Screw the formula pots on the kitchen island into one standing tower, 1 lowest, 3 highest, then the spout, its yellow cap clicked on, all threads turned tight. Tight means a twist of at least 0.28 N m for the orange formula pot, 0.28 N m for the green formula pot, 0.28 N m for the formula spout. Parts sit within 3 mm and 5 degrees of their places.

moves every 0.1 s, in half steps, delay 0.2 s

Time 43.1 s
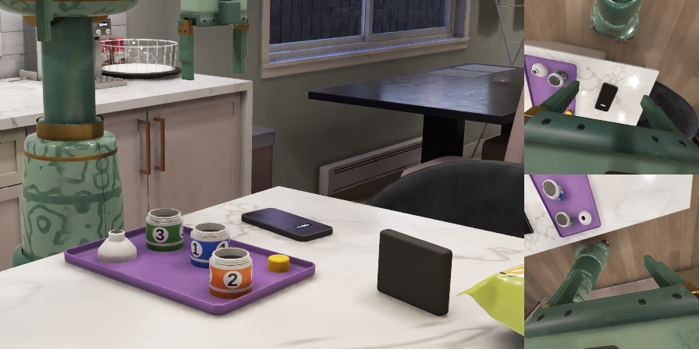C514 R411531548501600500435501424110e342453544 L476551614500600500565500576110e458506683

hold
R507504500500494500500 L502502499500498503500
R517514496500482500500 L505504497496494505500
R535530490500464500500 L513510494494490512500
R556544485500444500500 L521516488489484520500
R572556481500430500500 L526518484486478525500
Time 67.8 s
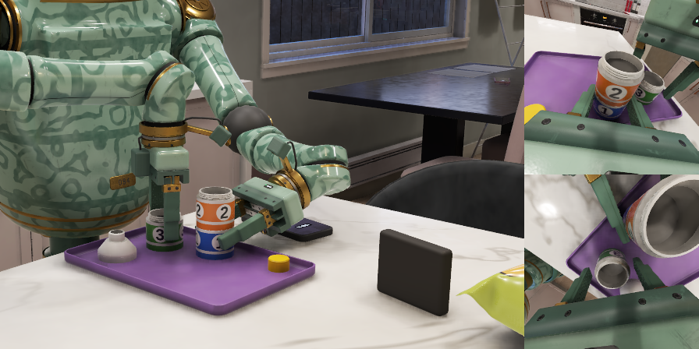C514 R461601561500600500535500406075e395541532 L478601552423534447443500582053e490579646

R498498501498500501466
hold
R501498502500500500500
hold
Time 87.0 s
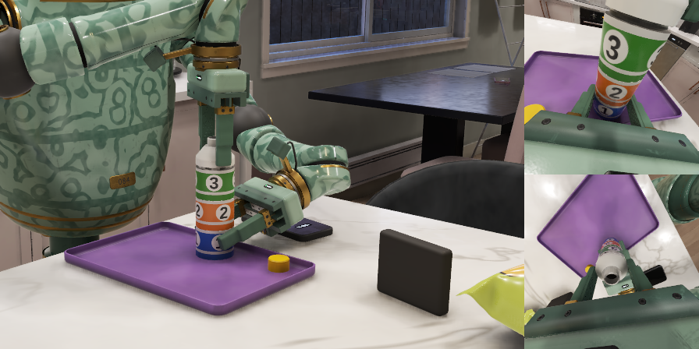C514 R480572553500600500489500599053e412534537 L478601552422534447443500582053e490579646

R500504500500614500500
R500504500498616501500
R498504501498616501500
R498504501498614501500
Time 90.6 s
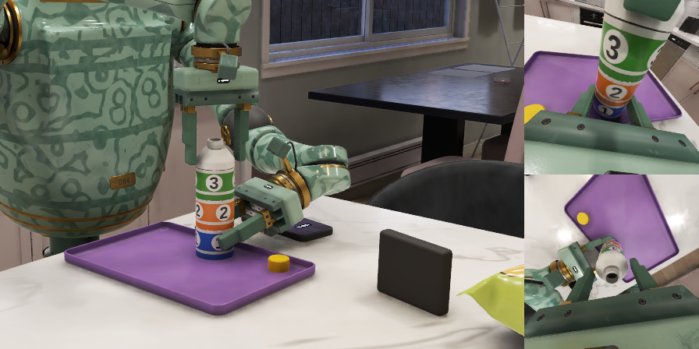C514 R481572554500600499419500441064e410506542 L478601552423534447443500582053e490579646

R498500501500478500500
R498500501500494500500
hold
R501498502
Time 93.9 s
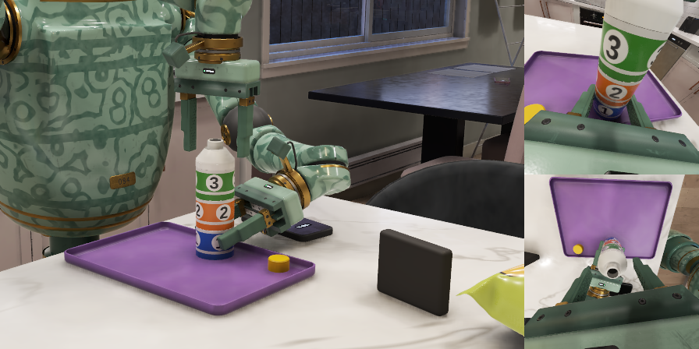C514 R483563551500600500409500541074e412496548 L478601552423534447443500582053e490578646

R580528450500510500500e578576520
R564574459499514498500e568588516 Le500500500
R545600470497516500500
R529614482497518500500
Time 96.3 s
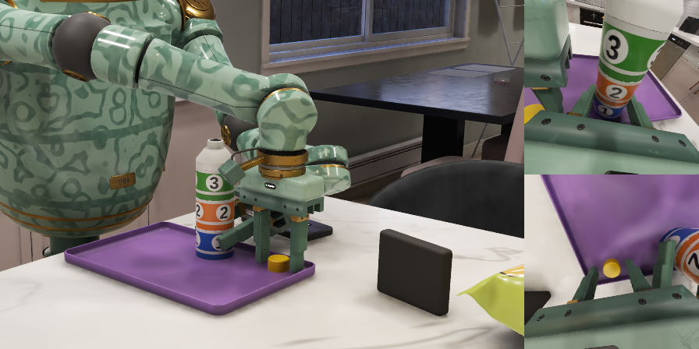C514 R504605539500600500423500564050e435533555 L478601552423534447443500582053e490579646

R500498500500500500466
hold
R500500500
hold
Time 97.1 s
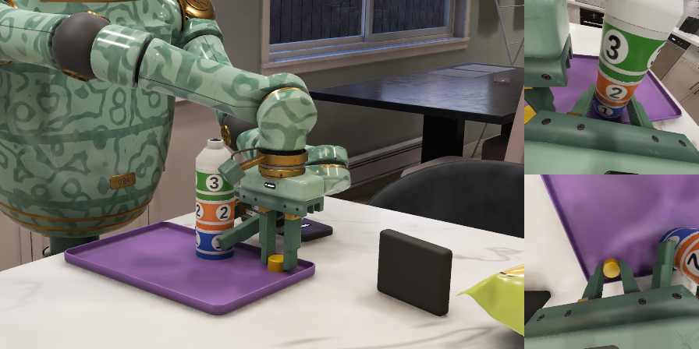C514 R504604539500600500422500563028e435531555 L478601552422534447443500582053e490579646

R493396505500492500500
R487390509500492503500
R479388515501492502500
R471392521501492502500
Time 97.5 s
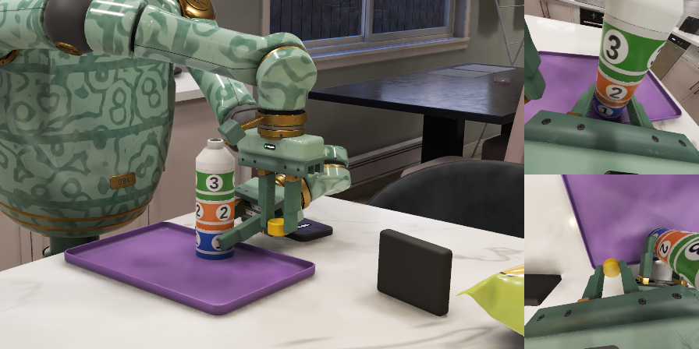C514 R503586539500600500419501559028e432518553 L478601552423534447443500582053e490579646

R456400528500492500500
R439414538500492500500
R428434547501492502500
R423462550502492503500
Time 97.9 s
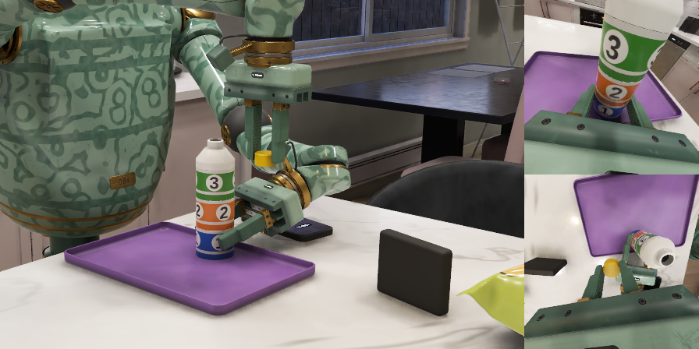C514 R495564544501600499416501554028e421503549 L478601552422534447443500582053e490579646

R439490541502494503500
R464512525503494500500
R485520510
hold
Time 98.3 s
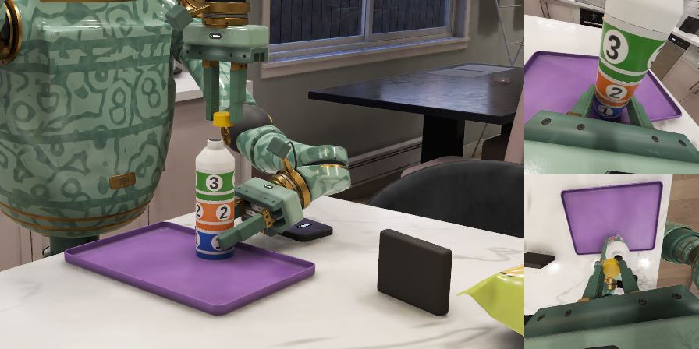C514 R481558554500600499413500549028e410497545 L478601552423534447443500582053e490579646

hold
hold
R499508498 L500502500
R500516497 L499504498
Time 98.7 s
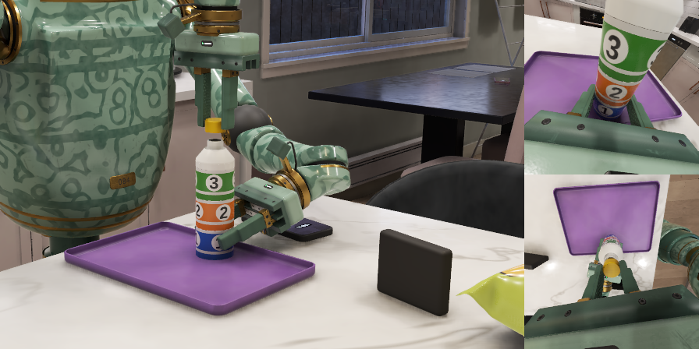C514 R480560554500600500413500549028e409498545 L478601552423534447443500582053e490579646

R500522497
R500522497
R500522500
R498522501
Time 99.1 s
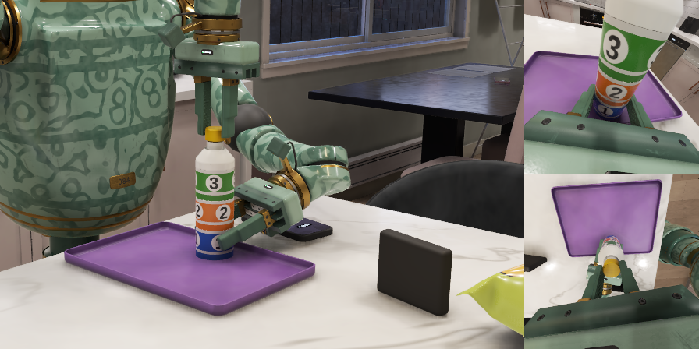C514 R481564554500600500413500549028e409500544 L478601551422534447443500582053e490578646

R500520500
R500520500
R501524502
R501526502
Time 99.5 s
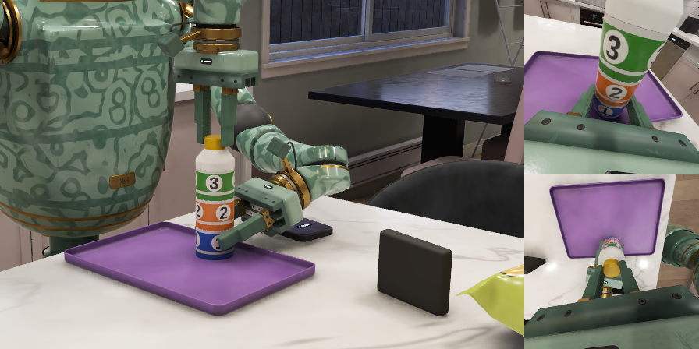C514 R480566553500600499413501549028e410501543 L478601551423534447443500582053e490578645

R500518503
R501510502
R501504502
R500498500
hold
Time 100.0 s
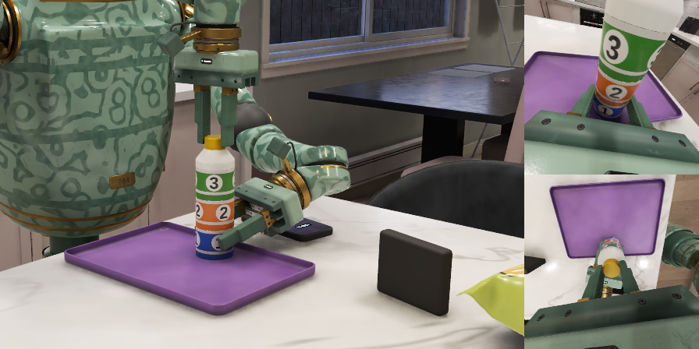C514 R481566554500600499413500549028e410501544 L478601551422534447443500582053e490578646

hold
R500496503
R501494502
hold
hold
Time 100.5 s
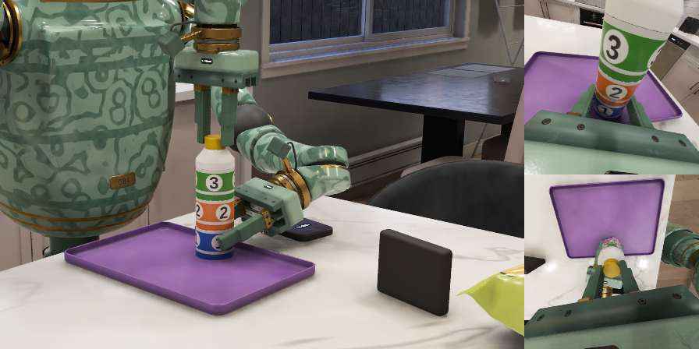C514 R481566553500600499413500549028e410501544 L478601551422534447443500582053e490578646

hold
R498498501500500500500 L498498501500500500500
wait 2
L500500500
R500500500500500500528 L500500500500500500525
hold
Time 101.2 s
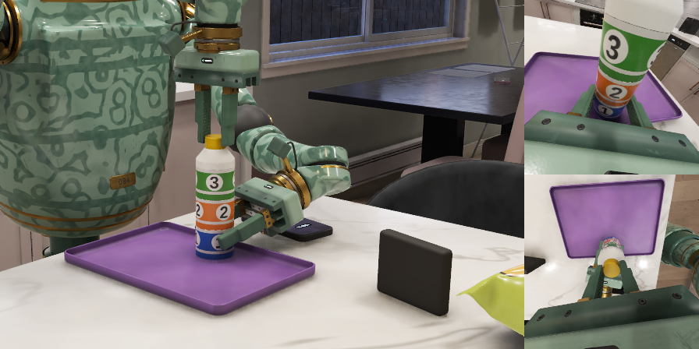C514 R481566553500600499413500549028e410501544 L478601551422534447443500582053e490578646

hold
hold
R498498501
R497484502 L509492509
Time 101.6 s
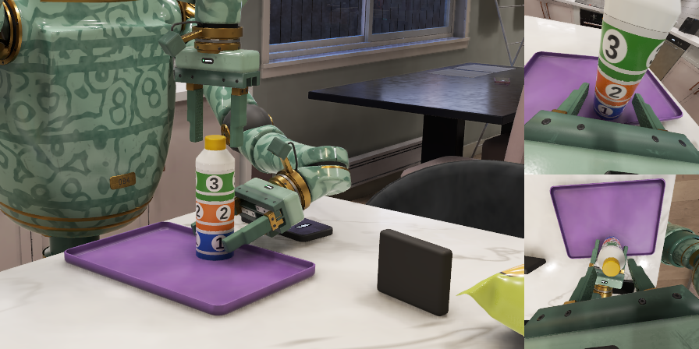C514 R481566553500600499413500549056e410501544 L478601551422534447443500582078e490578646

R493466505 L521484519
R470448509 L544462535
R443436516 L565440547
R421444520 L575430554
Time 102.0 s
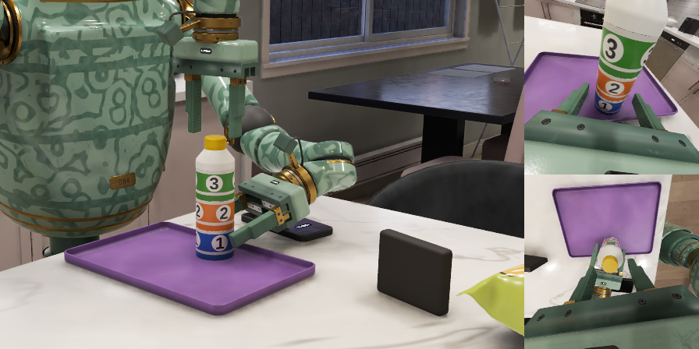C514 R478559554500600499413500549056e407497544 L483597555422534447443500582078e493579649

R412462521 L573432554
R426480516 L556448541
R449488511 L536466526
R475496506 L518482512500502500500
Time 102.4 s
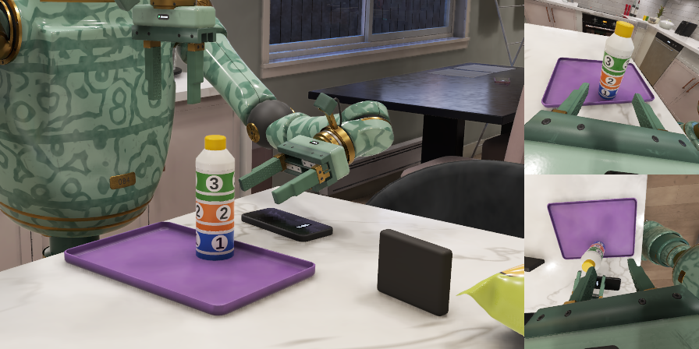C514 R462551558501600499413501549056e391491542 L498584565423534447443500582078e503577655

R490498503501500502500
hold
L498500501
hold
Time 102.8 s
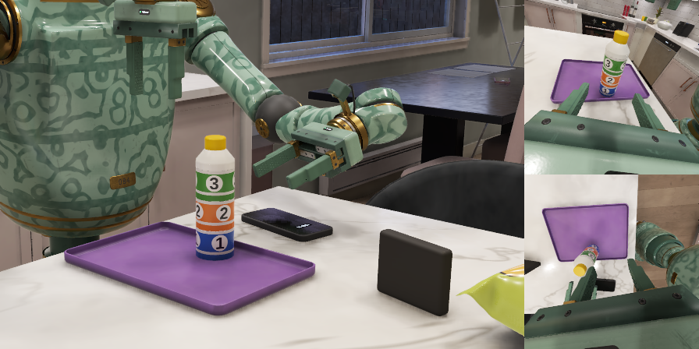C514 R459550559500600500413500549056e389490542 L500582567422534447444500583078e505575656

hold
hold
hold
hold
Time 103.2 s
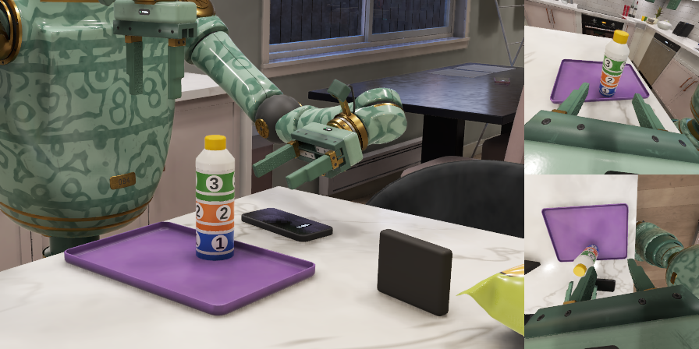C514 R459550559500600500413500549056e389490542 L500582567422534447444500583078e505575656

hold
hold
hold
hold
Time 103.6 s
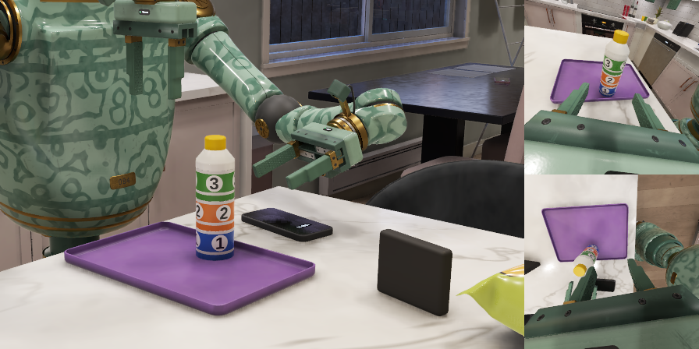C514 R459550559500600500413500549056e389490542 L500582567422534447444500583078e505575656

done
